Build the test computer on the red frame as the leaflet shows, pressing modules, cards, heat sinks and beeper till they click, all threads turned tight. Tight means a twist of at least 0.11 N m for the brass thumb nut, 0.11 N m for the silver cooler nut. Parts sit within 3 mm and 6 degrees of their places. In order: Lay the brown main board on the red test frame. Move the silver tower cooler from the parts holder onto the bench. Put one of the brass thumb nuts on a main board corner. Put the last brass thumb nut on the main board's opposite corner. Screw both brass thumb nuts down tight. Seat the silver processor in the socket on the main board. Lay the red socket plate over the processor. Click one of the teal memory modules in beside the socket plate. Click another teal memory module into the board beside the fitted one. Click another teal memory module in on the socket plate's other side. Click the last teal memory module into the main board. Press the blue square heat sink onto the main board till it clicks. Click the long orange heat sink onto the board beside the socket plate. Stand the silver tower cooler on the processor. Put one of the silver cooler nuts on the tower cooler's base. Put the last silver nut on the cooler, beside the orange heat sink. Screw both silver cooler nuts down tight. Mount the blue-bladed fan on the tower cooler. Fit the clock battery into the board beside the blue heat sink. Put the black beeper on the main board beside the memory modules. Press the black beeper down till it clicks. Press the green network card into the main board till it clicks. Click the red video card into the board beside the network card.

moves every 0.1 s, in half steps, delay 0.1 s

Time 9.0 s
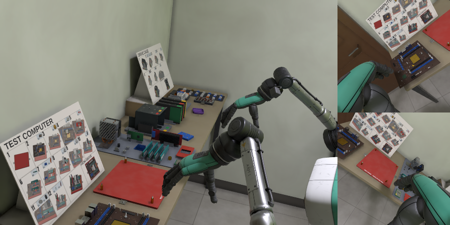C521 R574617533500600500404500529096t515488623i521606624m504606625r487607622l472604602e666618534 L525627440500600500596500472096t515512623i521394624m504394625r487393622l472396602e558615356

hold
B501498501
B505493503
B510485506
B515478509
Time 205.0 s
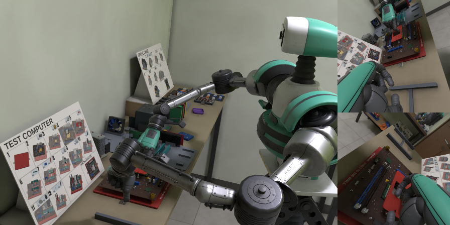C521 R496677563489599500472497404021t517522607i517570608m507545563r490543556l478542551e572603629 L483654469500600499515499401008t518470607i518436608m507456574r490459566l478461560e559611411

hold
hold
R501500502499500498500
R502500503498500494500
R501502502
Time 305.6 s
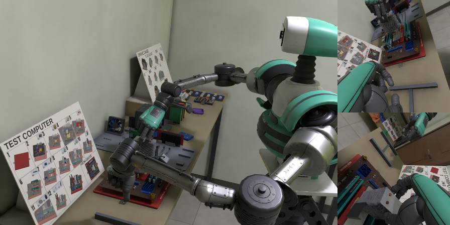C521 R492649555468594509470499404030t515524624i524568626m506569625r491542557l479538554e573595631 L483654469500600499515499401008t518470607i518436608m507456574r490459566l478461560e559610411

R500500500
R500502500
R502504499
R502506499
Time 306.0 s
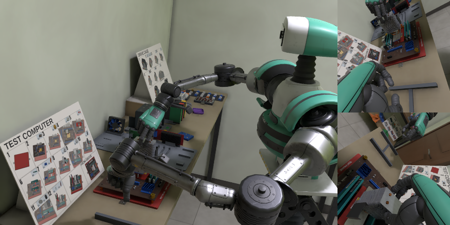C521 R492650555468594509470499404030t515524624i524568626m506569625r491542557l479538554e573596631 L483654469500600499515499401008t518470607i518436608m507456574r490459566l478461560e559610411

R502506499
R500506500
R500506500
R503508501
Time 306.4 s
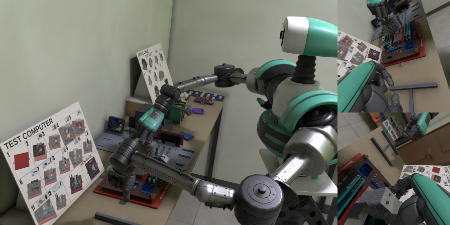C521 R491652555468594509470499404030t515524624i524568626m506569625r491542557l479538554e572596631 L483654469500600499515499401008t518470607i518436608m507456574r490459566l478461560e559610411

R503506501
R502506499
R500506500
R500506500
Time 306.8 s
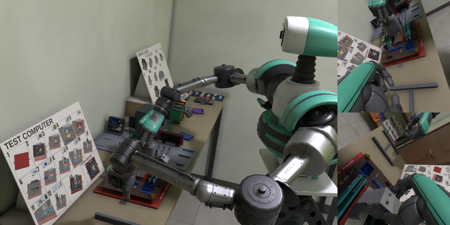C521 R492654554468594509470499404030t515524624i524568626m506569625r491542557l479538554e573597631 L483654469500600499515499401008t518470607i518436608m507456574r490459566l478461560e559610411

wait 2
R501502502t502523494i498487497m500490497l500499500
Rt500509498i499495499m500496499l500500501
Rt500499500i500501500m500501500l500501500
R500502500499500498500t500499500i500501500l500501500
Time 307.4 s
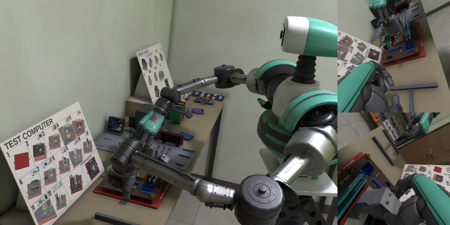C521 R492654555468594509470499404033t515522624i524570626m506570625r490542557l479538554e573597631 L483654469500600499515499401008t518470607i518436608m507456574r490459566l478461560e559610411

Rt500499500i500502500m500502500
Rt500498500i500502500m500502500
Rt500496500i500506500m500505500r500500501l501500501
Rt500494500i500507500m500506500r500499502l500500503
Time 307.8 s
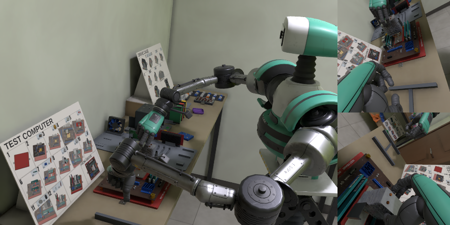C521 R492654555468594509470499404041t515519624i524574626m506574625r491542557l479538555e573597631 L483654469500600499515499401008t518470607i518436608m507456574r490459566l478461560e559610411

Rt500496500r500499506
Ri500502500r499500504l500500503
Rr499499503l500501503
Rt500501500r500500502l501500502
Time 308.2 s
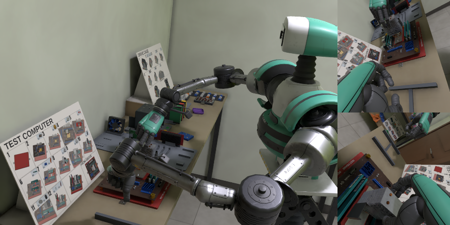C521 R492654555468594509470499404047t515516624i524578626m506577625r490541563l478539559e573597631 L483654469500600499515499401008t518470607i518436608m507456574r490459566l478461560e559610411

R500498500r500500502l501500501
R500492500r500500502
R500482500r500500502
R501470502
R500464500r500500502
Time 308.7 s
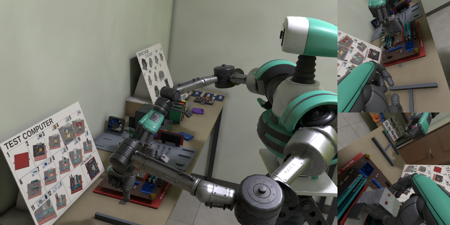C521 R492651555468594509470499404046t515517624i524578626m506577625r490541565l479539559e573596631 L483654469500600499515499401008t518470607i518436608m507456574r490459566l478461560e559610411

R500474500
hold
hold
hold
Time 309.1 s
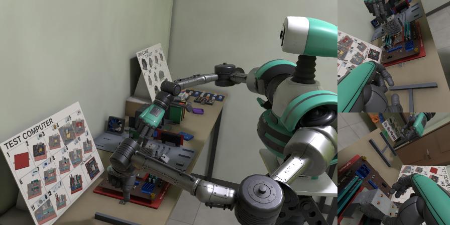C521 R491648555468594509470499404046t515517624i524578626m506577625r490541566l479539559e573595631 L483654469500600499515499401008t518470607i518436608m507456574r490459566l478461560e559610411

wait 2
Rt500497500i499503500m500497499
Rt500489501i497512501m499483490
Rt500479501i495521500m499469471
Rt500476498i494521498m500472460
Rt500482498i494515497m501487466
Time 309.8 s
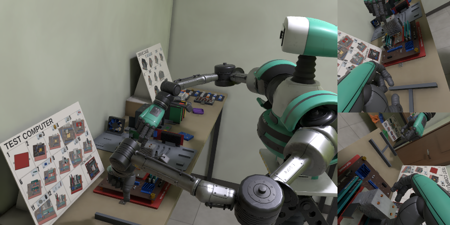C521 R491648555468594509470499404061t515497625i519598626m505547597r490541566l479539559e573595631 L483654469500600499515499401008t518470607i518436608m507456574r490459566l478461560e559610411

Rm501498481
Rm500499491
Rm500499495
R502498499t500507502i500498501m500499497
